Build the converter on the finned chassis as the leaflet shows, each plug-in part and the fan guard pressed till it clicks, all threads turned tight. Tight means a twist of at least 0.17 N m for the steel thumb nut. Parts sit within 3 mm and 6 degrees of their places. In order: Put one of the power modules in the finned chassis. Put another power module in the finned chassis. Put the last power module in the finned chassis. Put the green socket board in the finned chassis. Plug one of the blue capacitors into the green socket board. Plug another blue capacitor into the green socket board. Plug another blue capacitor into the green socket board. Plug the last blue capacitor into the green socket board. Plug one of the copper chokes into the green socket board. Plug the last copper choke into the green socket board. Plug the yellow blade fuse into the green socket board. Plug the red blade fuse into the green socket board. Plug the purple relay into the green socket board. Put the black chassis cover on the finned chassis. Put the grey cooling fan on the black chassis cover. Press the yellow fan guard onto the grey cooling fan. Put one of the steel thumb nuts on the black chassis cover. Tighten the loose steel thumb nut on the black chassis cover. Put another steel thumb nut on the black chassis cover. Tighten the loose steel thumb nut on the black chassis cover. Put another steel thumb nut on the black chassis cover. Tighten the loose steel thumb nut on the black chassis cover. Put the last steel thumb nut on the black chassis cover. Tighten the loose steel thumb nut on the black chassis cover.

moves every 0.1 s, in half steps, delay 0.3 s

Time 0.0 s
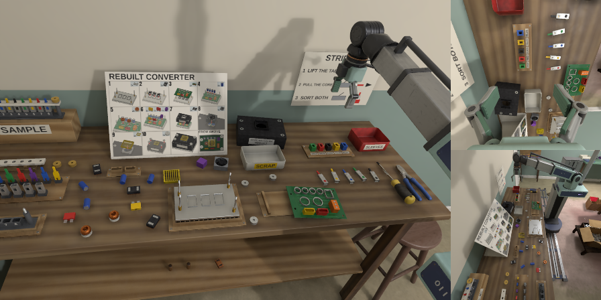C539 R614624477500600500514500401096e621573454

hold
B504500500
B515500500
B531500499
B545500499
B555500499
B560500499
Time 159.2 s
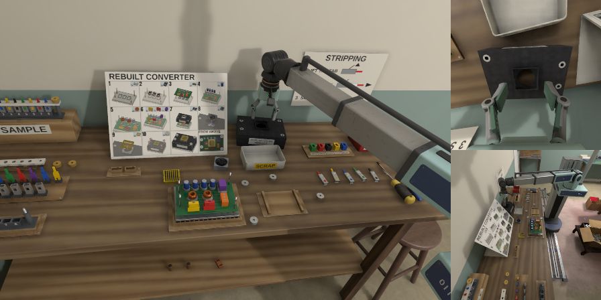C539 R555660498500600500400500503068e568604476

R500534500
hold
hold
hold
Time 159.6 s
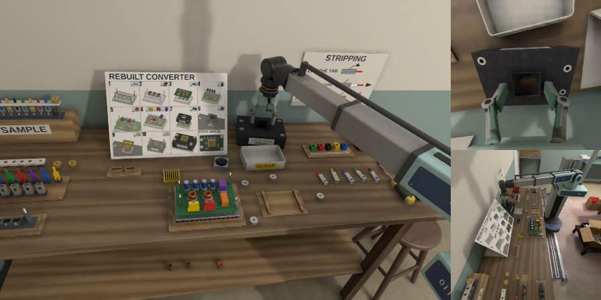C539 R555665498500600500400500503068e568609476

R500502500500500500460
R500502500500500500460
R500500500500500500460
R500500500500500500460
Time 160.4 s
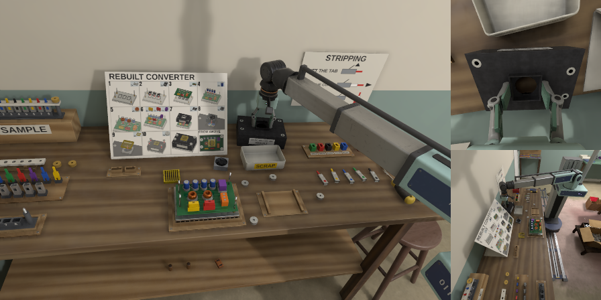C539 R555669498500600500400500503055e568612476

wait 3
R500476497
R499448493
R495412477
R490390457
R482390429
R477406400500498500500
R472434378
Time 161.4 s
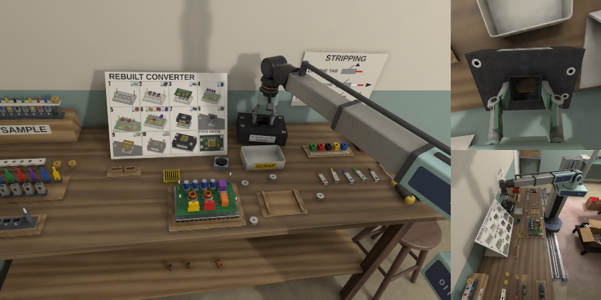C539 R555663497500600500400500503055e568606475

R468456365500496500500
R465472356499496499500
R462480353499496499500
R458482355500494500500
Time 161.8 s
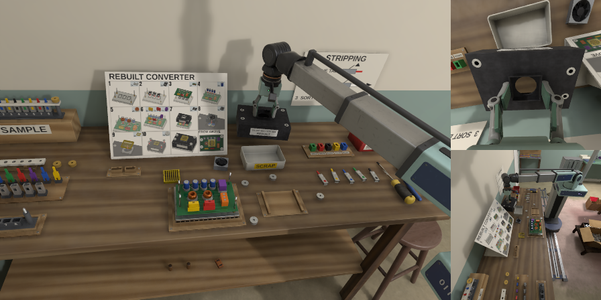C539 R552647484500600501400500503055e565593462

R452482357500494500500
R444482360500492500500
R434482364499492501500
R425482370499492501500
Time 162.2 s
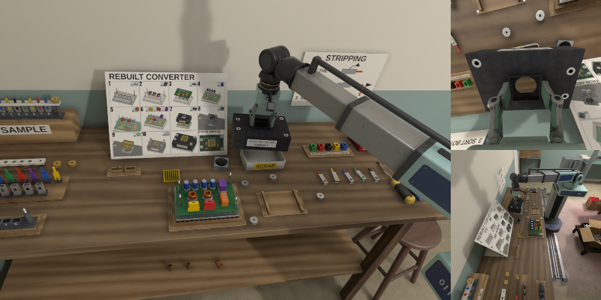C539 R546644464500600500400500501055e561589441

R416480375499490501500
R409480382500490500500
R401480387500490500500
R395480393500492500500
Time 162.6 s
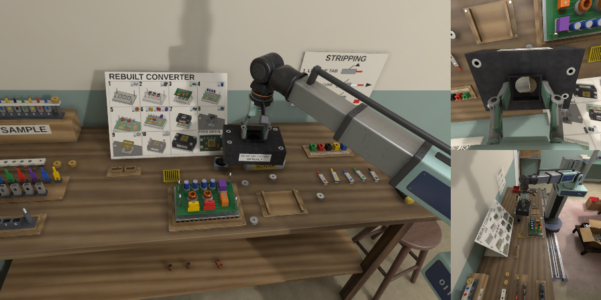C539 R536641440500600501400500496055e553587422

R391482397500492500500
R390488400499492501500
R396500406499492501500
R420520427
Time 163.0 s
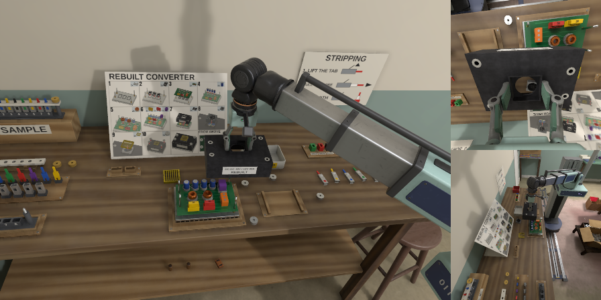C539 R521638422500600501400500491055e541585406

R449538455
R476536478
hold
R497508497
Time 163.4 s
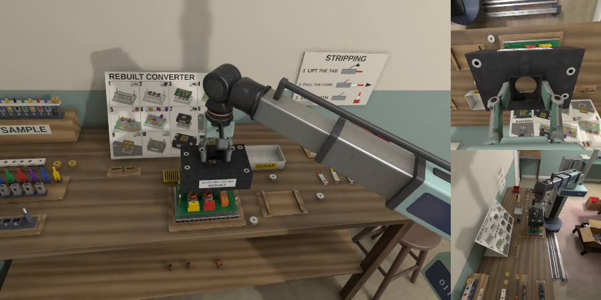C539 R505637407500600501401500487055e526584394

hold
hold
hold
R501512499500498500500
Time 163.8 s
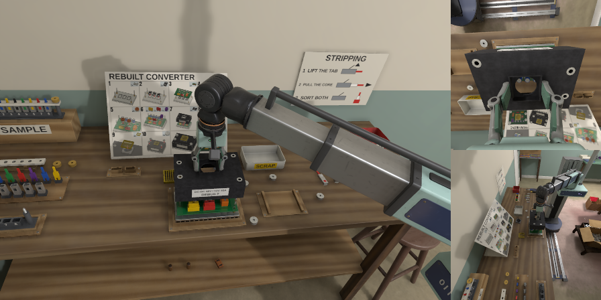C539 R502642405500600501401500487055e524588392

R501528499
R501546499
R500560500
R500566500
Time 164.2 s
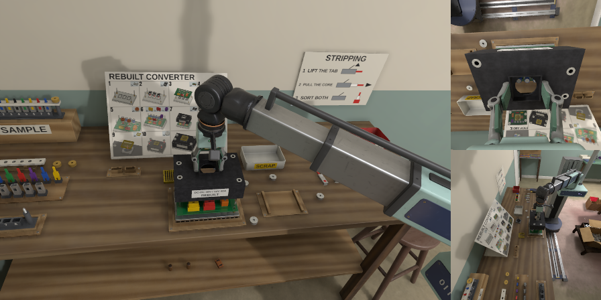C539 R502642404500600500401500487055e523588392

R500566500
R500556500
R500542500
R500532500
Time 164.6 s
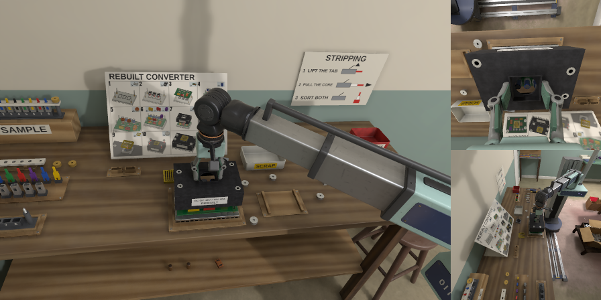C539 R502652404500600500401500486055e524596392

R500526500
R500524500
R500524500
hold
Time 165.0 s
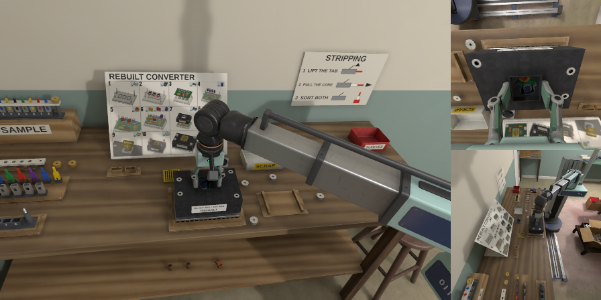C539 R502658404500600500401500486055e524603392

hold
hold
R501504499
R501502499500500500510
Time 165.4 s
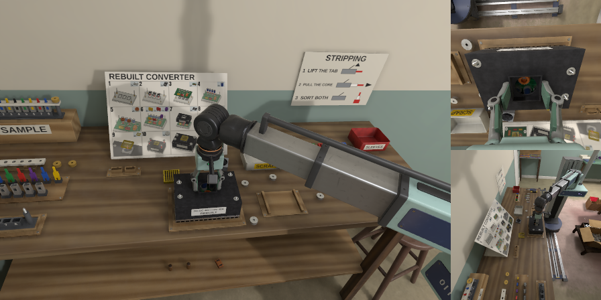C539 R502662404500600500401500486055e524605392

R501500499500500500506
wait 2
R499494501
R501474507
R505454520500502500500
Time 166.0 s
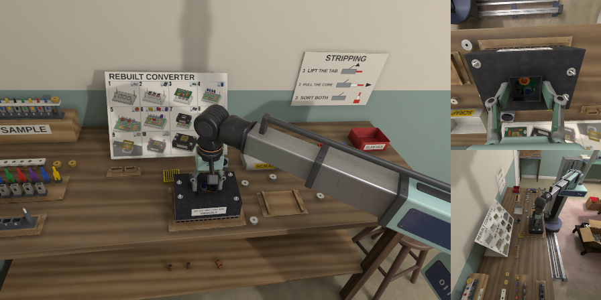C539 R502662404500600500401500486061e524606392

R514454555500508500500
R525472595500514500500
R533500627500520500500
R538520641500522500500
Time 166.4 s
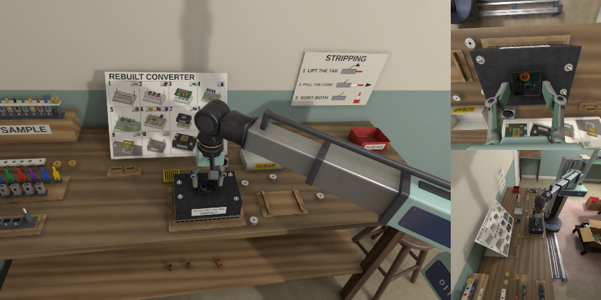C539 R502658406500600501401500486061e524603392

R539532645500522500500
R541538647500522500500
R539544645500520500500
R537554634499518499500
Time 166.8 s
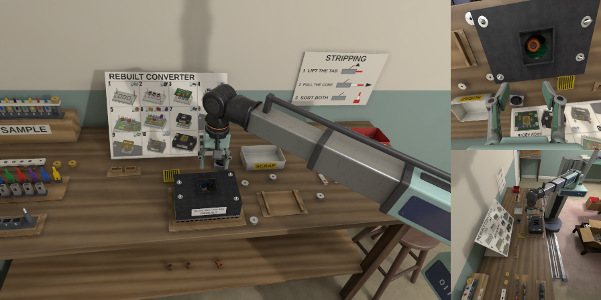C539 R507657424500600500400500496061e527601407

R527562601501514499500
R517564564501508499500
R509548530
R505528511
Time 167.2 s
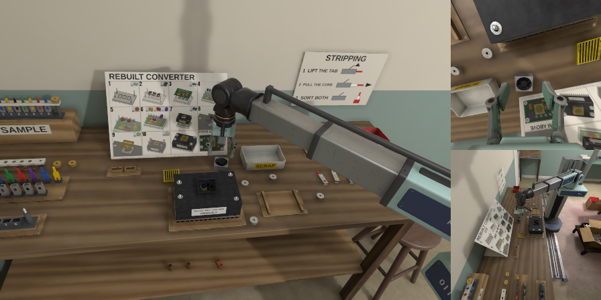C539 R512663444500600500400500506061e531607428

hold
hold
hold
hold
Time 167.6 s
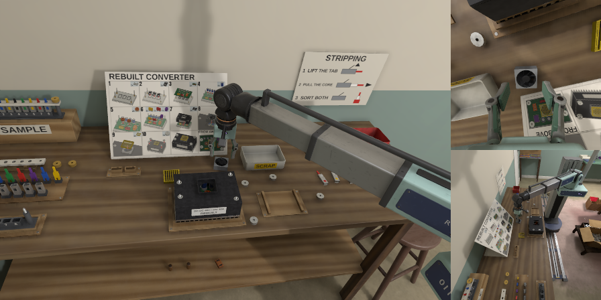C539 R515671452500600500400500510061e533614435

R499520499
R499538499499502501500
R499552499
R499550499
R499534499
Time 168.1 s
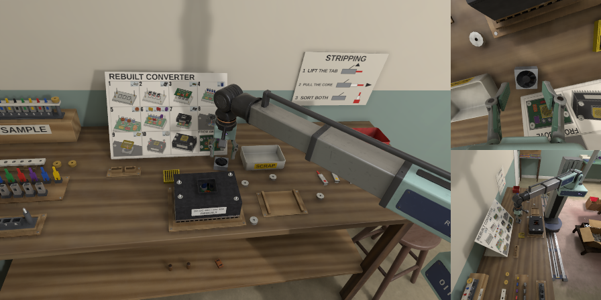C539 R515673452500600500400500510061e533614435

hold
R500508500
hold
R500500500500500500460
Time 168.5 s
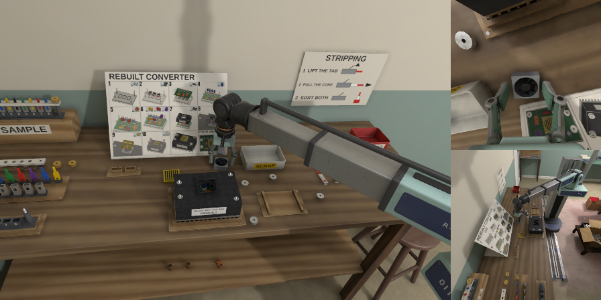C539 R515680452500600500401500510061e533621435

R500500500500500500460
R500500500500500500460
hold
R500500500500500500460
R500500500500500500490
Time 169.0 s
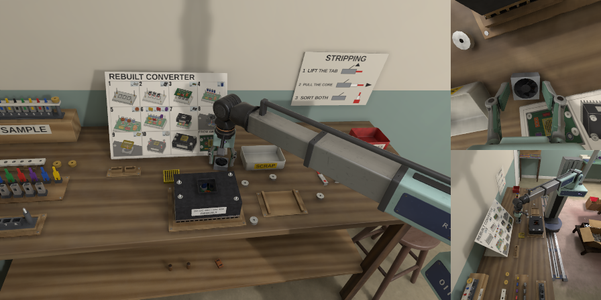C539 R515681452500600500401500510061e533622435

R500500500500500500490
R500500500500500500490
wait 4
R500476500
R500450497
R496414487500498500500
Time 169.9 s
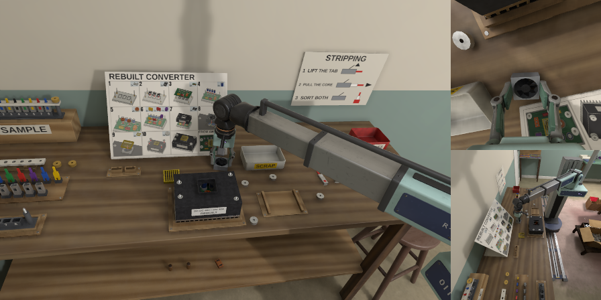C539 R515680452500600500401500510049e533622435

R494390473500496500500
R486382447500492500500
R480388425500490500500
R473412399500486500500
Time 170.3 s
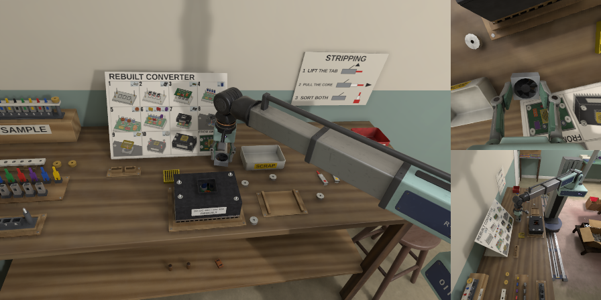C539 R514672451500600500401500510049e533617435

R469436380500484500500
R465462368500482500500
R463478361499480499500
R462490359499480499500
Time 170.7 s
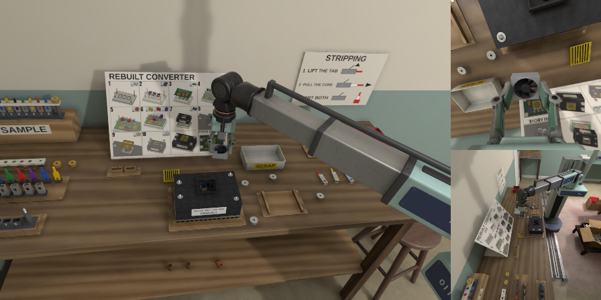C539 R511656439500600500400500504049e531601425

R465494365499480499500
R471504386499484501500
R479510415499488501500
R487512449499492501500
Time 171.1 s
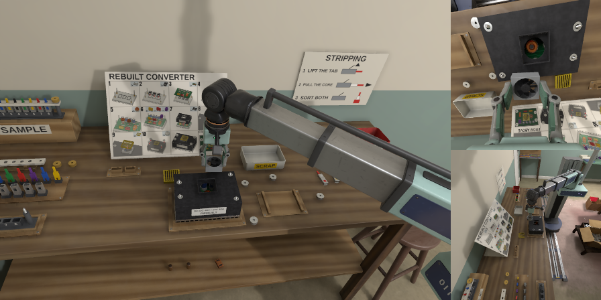C539 R505652418500600500400500494049e527597406

hold
hold
hold
hold
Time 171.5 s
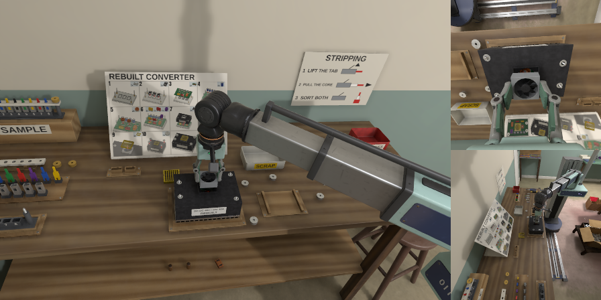C539 R502653405500600500401500487049e524598393

R500510500
R500518500500498500500
R500524500
R500524500
R500522500
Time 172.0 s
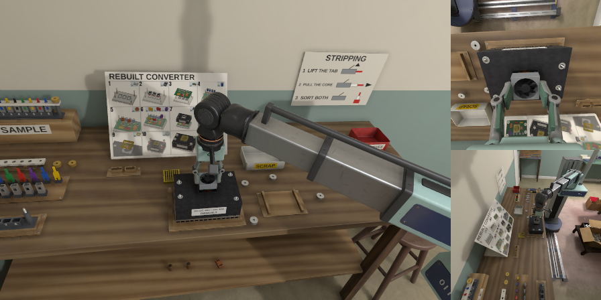C539 R502654404500600499401500487049e524598392

R500520500
R500514500
hold
hold
